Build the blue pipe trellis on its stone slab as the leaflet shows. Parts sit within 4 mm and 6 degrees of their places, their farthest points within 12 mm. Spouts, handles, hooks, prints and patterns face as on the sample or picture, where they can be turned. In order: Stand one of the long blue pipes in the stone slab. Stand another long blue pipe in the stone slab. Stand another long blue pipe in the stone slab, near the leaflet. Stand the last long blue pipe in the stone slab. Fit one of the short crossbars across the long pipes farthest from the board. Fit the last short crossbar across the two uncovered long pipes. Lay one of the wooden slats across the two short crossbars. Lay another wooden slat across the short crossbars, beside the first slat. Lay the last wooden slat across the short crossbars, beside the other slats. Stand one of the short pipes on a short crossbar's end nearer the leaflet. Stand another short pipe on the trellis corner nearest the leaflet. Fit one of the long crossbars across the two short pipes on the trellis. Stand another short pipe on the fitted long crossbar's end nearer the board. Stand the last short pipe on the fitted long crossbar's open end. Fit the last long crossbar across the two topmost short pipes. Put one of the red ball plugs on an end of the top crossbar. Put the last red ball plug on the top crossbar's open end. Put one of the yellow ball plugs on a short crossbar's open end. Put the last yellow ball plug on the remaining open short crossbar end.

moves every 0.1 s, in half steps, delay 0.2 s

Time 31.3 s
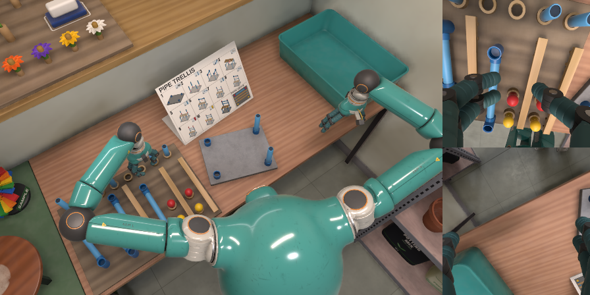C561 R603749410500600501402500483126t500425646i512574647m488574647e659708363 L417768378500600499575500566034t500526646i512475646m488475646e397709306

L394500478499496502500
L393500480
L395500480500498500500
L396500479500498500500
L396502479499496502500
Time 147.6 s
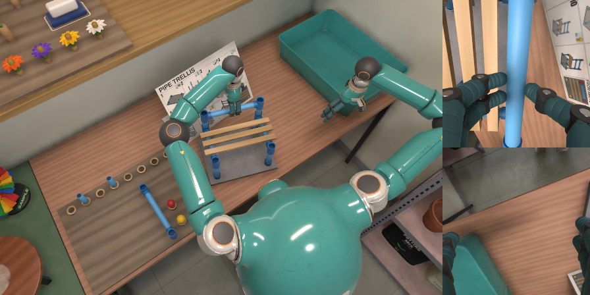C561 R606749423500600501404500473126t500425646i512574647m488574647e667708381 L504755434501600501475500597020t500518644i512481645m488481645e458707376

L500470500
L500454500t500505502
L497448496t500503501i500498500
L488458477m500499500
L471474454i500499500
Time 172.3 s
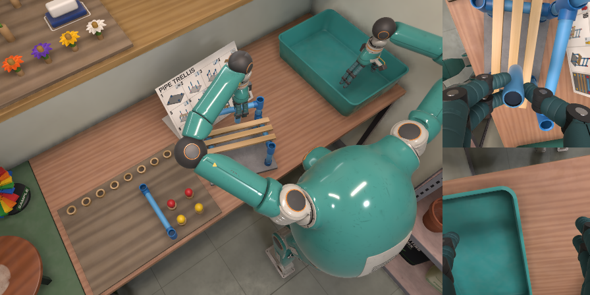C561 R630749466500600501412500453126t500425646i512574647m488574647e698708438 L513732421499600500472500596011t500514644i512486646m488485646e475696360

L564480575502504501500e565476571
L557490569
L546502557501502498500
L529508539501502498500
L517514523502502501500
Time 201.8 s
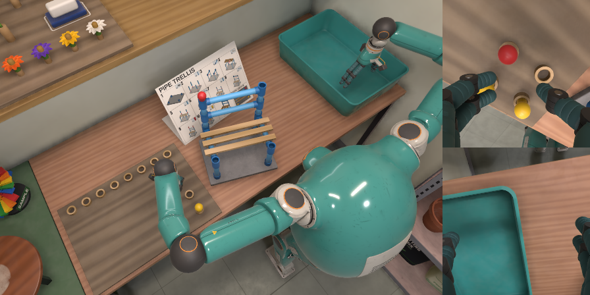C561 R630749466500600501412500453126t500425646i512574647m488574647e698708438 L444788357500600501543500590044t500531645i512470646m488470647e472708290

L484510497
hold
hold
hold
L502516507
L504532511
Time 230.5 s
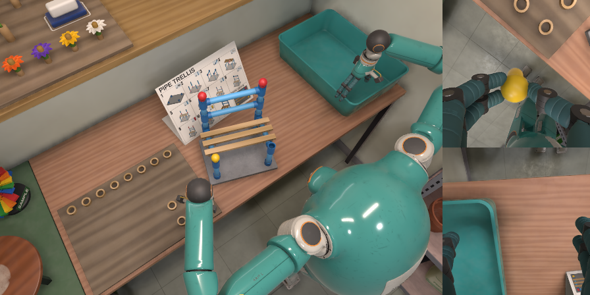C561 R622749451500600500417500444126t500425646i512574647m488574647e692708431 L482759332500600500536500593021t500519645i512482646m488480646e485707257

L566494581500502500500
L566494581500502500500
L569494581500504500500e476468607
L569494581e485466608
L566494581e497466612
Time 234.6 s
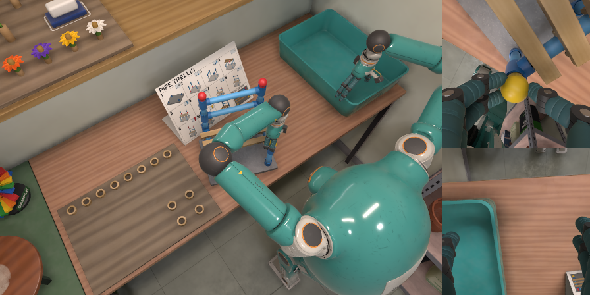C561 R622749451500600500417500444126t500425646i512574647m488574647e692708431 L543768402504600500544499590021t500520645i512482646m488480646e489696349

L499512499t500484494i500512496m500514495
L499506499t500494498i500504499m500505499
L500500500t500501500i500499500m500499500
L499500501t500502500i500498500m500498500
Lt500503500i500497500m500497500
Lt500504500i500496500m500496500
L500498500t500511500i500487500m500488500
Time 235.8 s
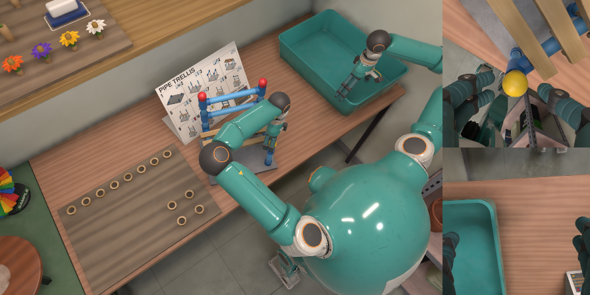C561 R622749451499600501417500444126t500425646i512574647m488574647e692708431 L542762402504600499544499590048t500533645i512468646m488468646e490694348

L517424495e517460489
L523420492e519462491
L521424494e520468495
L513456496e512480495
L504484499
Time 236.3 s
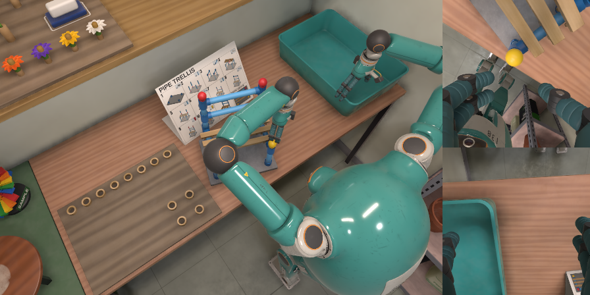C561 R622749451500600500417500444126t500425646i512574647m488574647e692708431 L547742401504600499544499590049t500533645i512468646m488467646e494684346

hold
hold
L500500500501500499500
L500500500
hold
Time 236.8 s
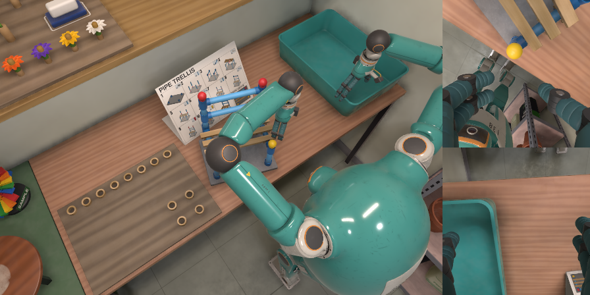C561 R622749451500600500417500444126t500425646i512574647m488574647e692708431 L547740401504600499544499590049t500533645i512468646m488467646e495683345

hold
hold
hold
hold
hold
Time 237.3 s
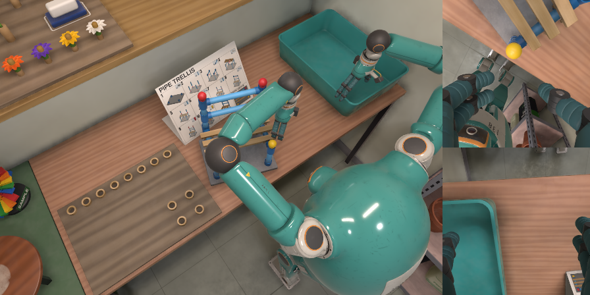C561 R622749451499600500417500444126t500425646i512574647m488574647e692708431 L547740401504600499544499590049t500533645i512468646m488467646e495683345

hold
hold
hold
hold
hold
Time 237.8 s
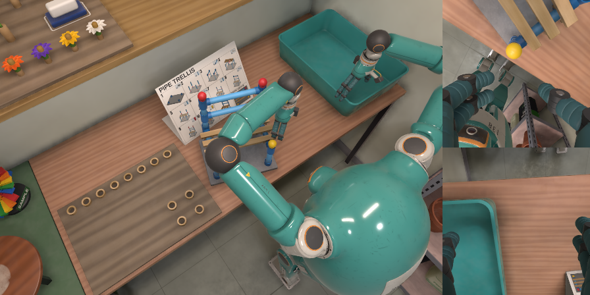C561 R622749451499600500417500444126t500425646i512574647m488574647e692708431 L547740401504600499544499590049t500533645i512468646m488467646e495683345

done
